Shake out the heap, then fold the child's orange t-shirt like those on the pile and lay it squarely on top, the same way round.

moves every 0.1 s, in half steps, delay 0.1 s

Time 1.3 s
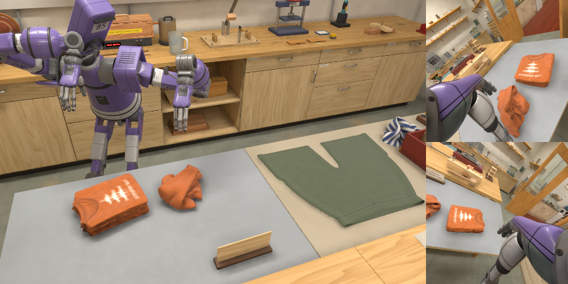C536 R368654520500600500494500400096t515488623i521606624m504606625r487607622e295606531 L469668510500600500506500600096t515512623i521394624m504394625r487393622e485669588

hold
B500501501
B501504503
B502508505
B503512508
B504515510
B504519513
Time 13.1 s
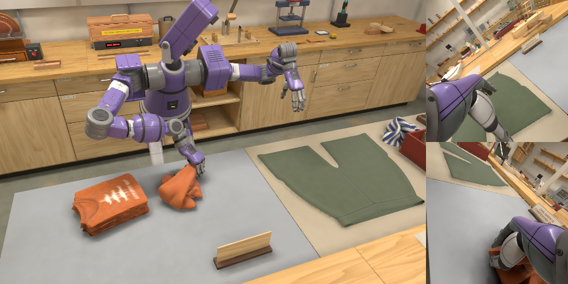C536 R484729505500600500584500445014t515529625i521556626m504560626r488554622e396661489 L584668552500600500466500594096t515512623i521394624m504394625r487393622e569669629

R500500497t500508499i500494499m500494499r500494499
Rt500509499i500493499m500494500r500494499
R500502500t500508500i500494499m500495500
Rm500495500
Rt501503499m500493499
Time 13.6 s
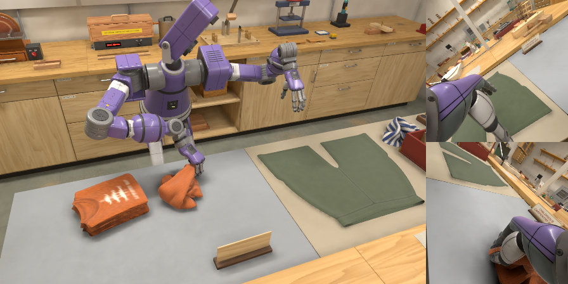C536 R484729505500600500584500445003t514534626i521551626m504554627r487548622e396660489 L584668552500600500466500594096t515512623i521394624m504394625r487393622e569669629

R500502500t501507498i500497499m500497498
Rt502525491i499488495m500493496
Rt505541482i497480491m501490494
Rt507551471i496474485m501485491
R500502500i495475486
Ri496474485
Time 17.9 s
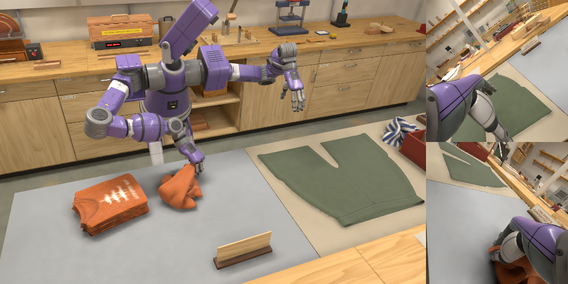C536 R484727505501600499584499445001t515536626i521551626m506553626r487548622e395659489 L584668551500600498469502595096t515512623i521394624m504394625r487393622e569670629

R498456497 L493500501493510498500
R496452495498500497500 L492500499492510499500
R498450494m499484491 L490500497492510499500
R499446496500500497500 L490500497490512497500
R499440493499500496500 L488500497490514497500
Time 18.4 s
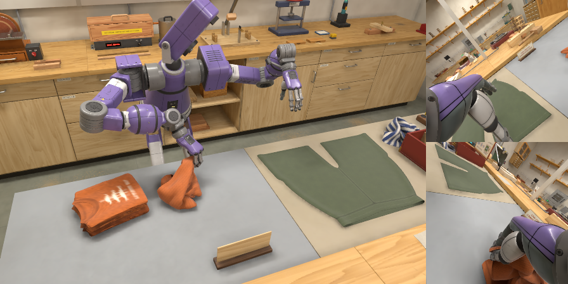C536 R483714504504600498583496445001t515536626i521551626m504553626r487548622e392651490 L582668551502600490478510597096t515512623i521394624m504394625r487393622e567675631

R498438494498500497500e489456506 L488498497489514499500
R498436494498500497500t507549472e491454507 L488500497489512499500
R499432493496500495500e485458507 L488500497489514499500
R498430491494500492500e480466510 L485502497489516499500
R497426490492500486500e470468513 L484500495487516500500
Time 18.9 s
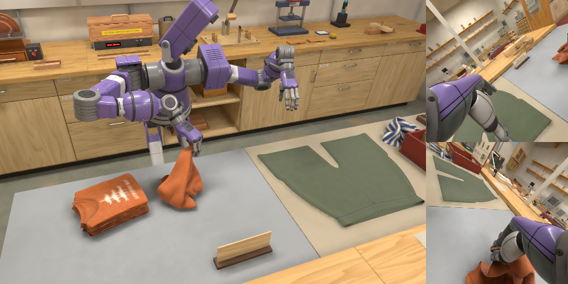C536 R483698502507600495583492445001t514536625i521551626m503553626r487548622e389642491 L579668550502598481490519598096t515512623i521394624m504394625r487393622e565679631

R497420487489500483500i496471484 L481498495486516501500
R498416484488500481500 L481498495486518501500
R498420481487500480500 L482500493487518503500
R500414480487500480500 L481498492485518504500
R501412479487500480500 L478498492484518502500
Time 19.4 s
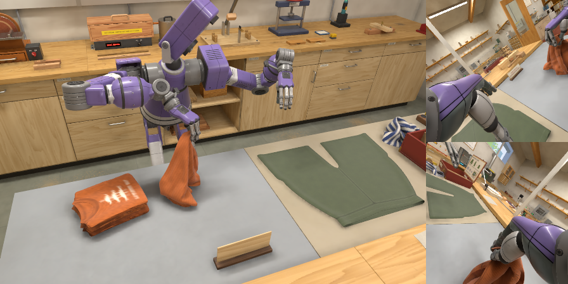C536 R483677498522596485581473447001t514537625i522551626m503554627r487548622e380635495 L574667548497595469505531595096t515512623i521394624m504394625r487393622e563685631

R500408477487500480500e472478519 L478498492486518501500
R500412477487500480500e473480518 L478500492486518501500
R501410479486500478500e478482517 L477498490486518501500
R503412480487500480500 L477498490487518503500
R502414483487500480500 L480500490487518503500
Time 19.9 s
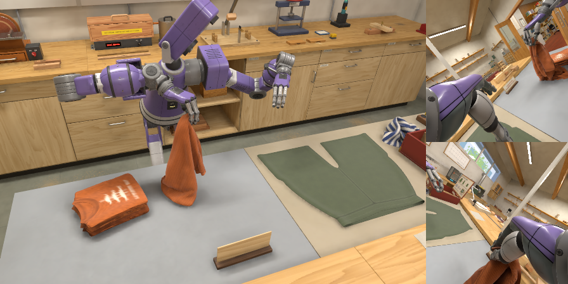C536 R484650491541587473573451452001t514537625i522552626m503554627r487548622e372629501 L567666545489589457521545587096t515512623i521394624m504394625r487393622e560691629

R502412486486500478500 L481500492485518504500
R503416488486500478500 L481500492488514504500
R501418489487500477500 L483498491491512505500
R503420490487500477500e493490508 L481500489491512505500
R503422490486500478500 L483500488489512506500
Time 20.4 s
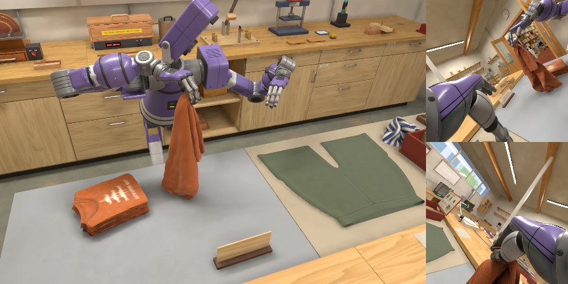C536 R485629488555575464563434459001t514537625i522552626m503554627r487548622e370628502 L562666542480584450531554578096t515512623i521394624m504394625r487393622e559694627

R501424492486500478500 L484498489489512506500
R501426492487500480500 L485498491491512505500
R501430492487500480500 L484500489491512505500
R501430492488500481500 L484500489491510505500
R502434493488500481500e509492498 L487500490492510503500
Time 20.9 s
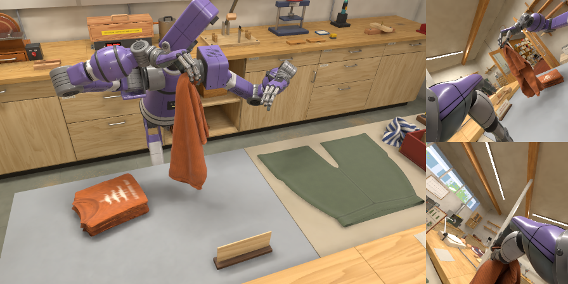C536 R486608485568558455549419468001t514538625i522552626m502555627r487548622e371626503 L557666539470578445536562569096t515512623i521394624m504394625r487393622e558697624

R501438494489500483500m503482490e507490499 L488500491492510503500
R501442494489500483500e509494498 L488500491492508503500
R501446494491500485500 L488500491494508505500
R502450496492500486500 L489500493495508504500
R500454497490500487500 L492498493494506502500
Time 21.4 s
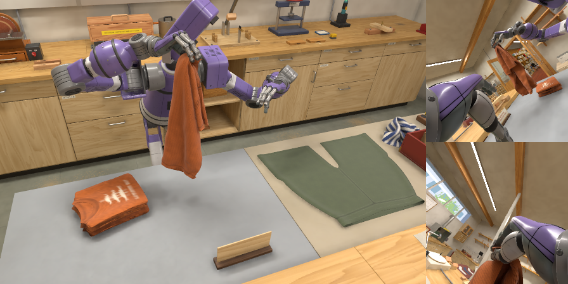C536 R487592483576543451535410476001t514538625i522552626m502555627r487548622e373624502 L553665537463573443539568562096t515512623i521394624m504394625r487393622e557699621

R500460497491500489500 L492500493494506502500
R500476497
L499500498
R500500500
hold
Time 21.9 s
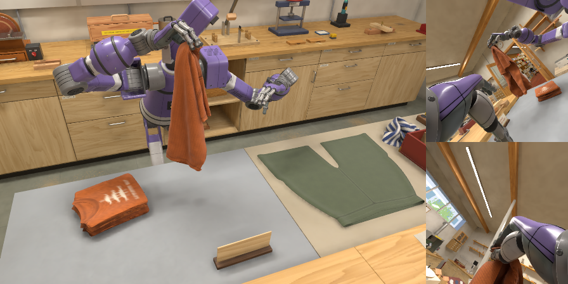C536 R487583482578535449529406481000t514538625i522552626m502555627r487548622e375623502 L551665536459571442541571558096t515512623i521394624m504394625r487393622e557700620

hold
hold
hold
hold
hold
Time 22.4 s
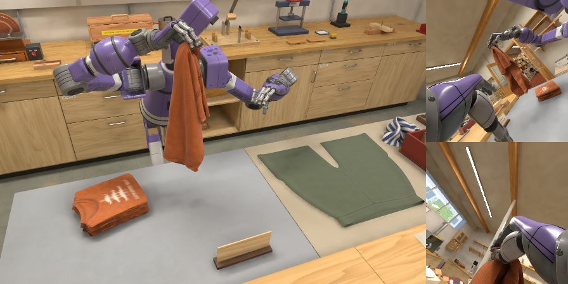C536 R487583482578535449529406481000t514538625i522552626m502555627r487548622e375623502 L551665536459571442541571558096t515512623i521394624m504394625r487393622e557700620

hold
hold
hold
hold
hold
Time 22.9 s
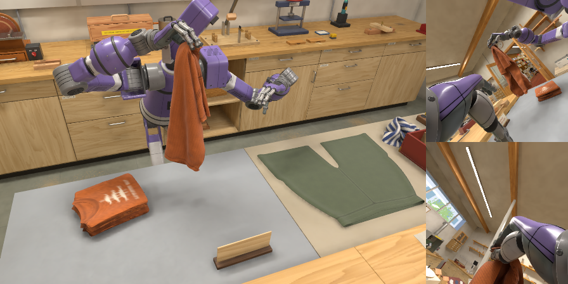C536 R487583482578535449529406481000t514538625i522552626m502555627r487548622e375623502 L551665536459571442541571558096t515512623i521394624m504394625r487393622e557700620

hold
L497492492504500505500t500499500i500501500m500502500r500502500
L491486485507502509500t500493501i500507501m500507500r500507500
L488480479510502513500t500488501i500512501m500512500r500512500e522472498
L489478476511500514500t500485501i500514501m500512500r500512500
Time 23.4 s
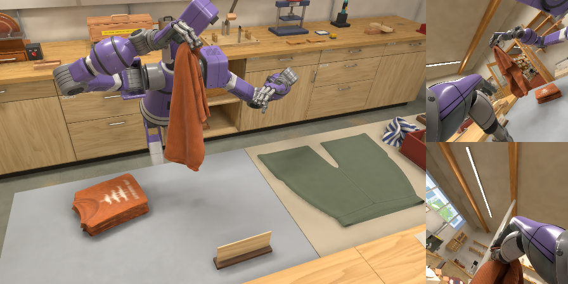C536 R487583482578535449529406481000t514538625i522552626m502555627r487548622e375623502 L550663534456571445538570560093t515507624i521400625m504399625r488398622e559699619

L486476475512500516500t500487500i500512500m500512500r500512500
L485474474512500519500t500488500i500511500m500512500r500512500
L485472471512500519500t500494500i500510500m500512500r500512500
L486470468515502519500t500494500i500504500m500505500r500505500
L484468467516502521500t499500500i500500499r500504500
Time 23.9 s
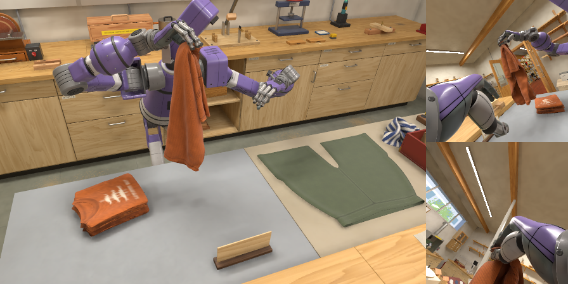C536 R487583482578535449529406481000t514538625i522552626m502555627r487548622e375623502 L546656527445569454528568568056t515490624i521419626m504418625r488418622e565690617

L483468465514500522500t500489499i500505499m500502499
L480468465514500522500t500499500i500502500m500502500
L480468465516502523500t501493500i500504501m500503500
L479466463517502525500t500502500i500499500m500501500
L479464460518500524500i500499500e521436484
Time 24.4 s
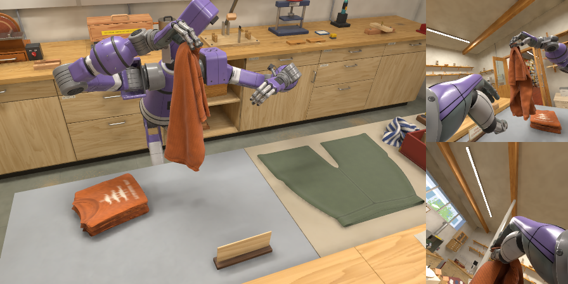C536 R487583482578535448529406481000t514538625i522552626m502555627r487548622e375623502 L539646517429562467515559579046t515483624i521422625m504421625r488420622e574672612

L481464462517500522500e517444477
L481464462517500525500e512470463
L479466460517500525500
R500498500499500498500 L478464459518500524500
R500500500 L477466460518502524500
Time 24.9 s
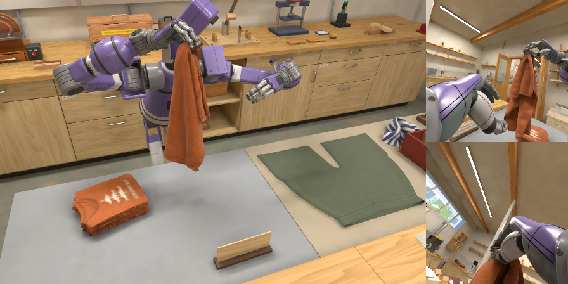C536 R487583482579534448529406481000t514538625i522552626m502555627r487548622e375623501 L533636507416550477503547588050t515485624i521421625m504421625r488420622e576665601

L478466462517502525500
L478466462517500525500
L478464462518500524500
L479466463518500524500
L480468465517500522500
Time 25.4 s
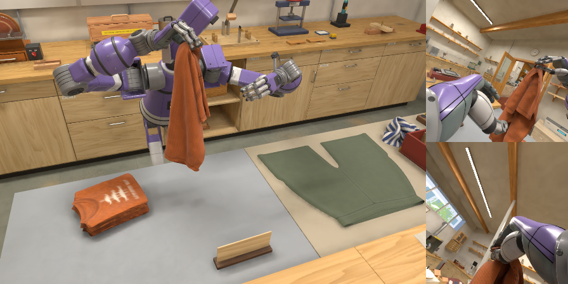C536 R487583482579534448528406482000t514538625i522552626m502555627r487548622e375624501 L528627498408535485497532595050t515485624i521421625m504421625r488420622e576665588

L480468465517500522500
L480470467514500522500
L480472467514500522500
L481472469515500519500
L482474471513502517500
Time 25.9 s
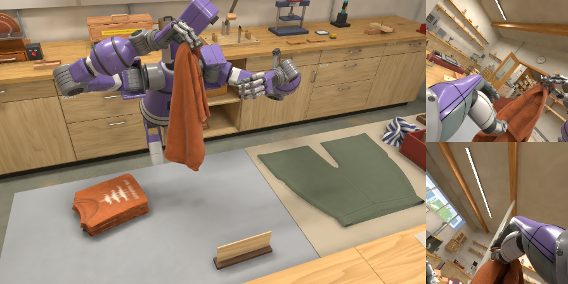C536 R487583482579534448528406482000t514538625i522552626m502555627r487548622e375624501 L522619489402518490492516598050t515485624i521421625m504421625r488420622e573663576

L485474474513502517500
L485478474513500517500
L486480478512500516500
L487482480510500513500
L489484483507500512500
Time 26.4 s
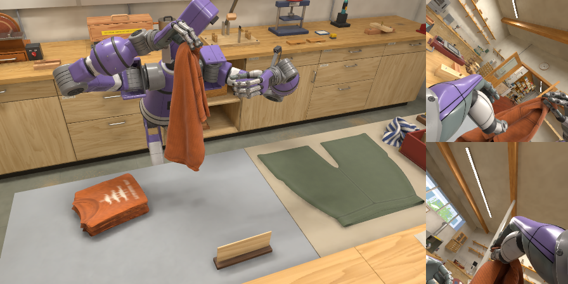C536 R487583482579534448528406482000t514538625i522552626m502555627r487548622e375624501 L517612482400503492492502600050t515485624i521421625m504421625r488420622e570660567

L494490489
hold
hold
hold
L487498500500498500500t500495500i500506500m500505500r500505500
L473494498500496500500i500510500m500510500e504486505
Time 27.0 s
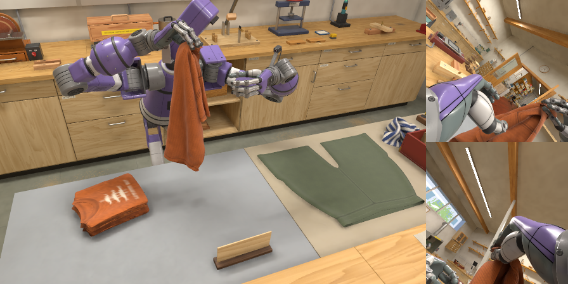C536 R487583482579534448528406482000t514538625i522552626m502555627r487548622e375624501 L517610480400500492492500600050t515485624i521421625m504421625r488420622e570660566

L460492498500494500500i500505500m500504500r500505500e504484505
L455490497500492500500t500496500i500505500m500504500r500505500
L454490495500492500500m500503500r500505500
L456490496500492500500t500497500
L459492496500494500500t500500501m500499500
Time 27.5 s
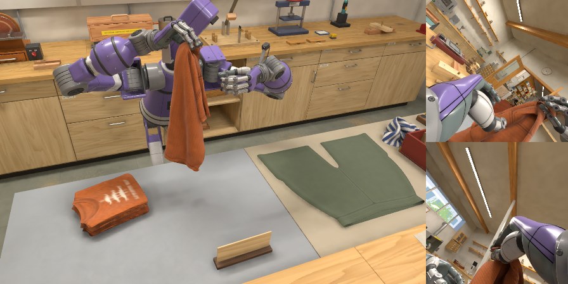C536 R487583482579534448528406482000t514538625i522552626m502555627r487548622e375624501 L507608479401500487487500599034t515479624i521430625m504429625r488428622e570656566

L468494497501496502500t500492499i500505499m500501500
L480496497t500499500i501500500
L494498499500498500500t500495499i500502500
Lt500501500i500497500
Lm500499500
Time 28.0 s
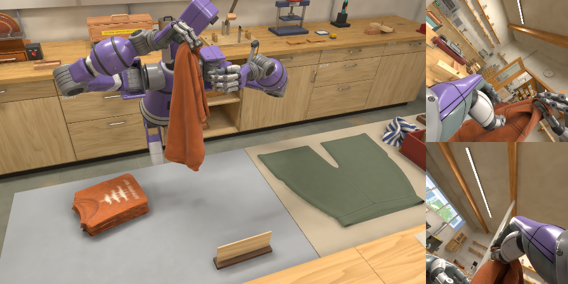C536 R487583482579534448528406482000t514538625i522552626m502555627r487548622e375624501 L500607479401500483483500599028t515475624i521432625m504431625r488430622e570653564

Li500498500
L493500498
L488502497
L482500496
L478500494
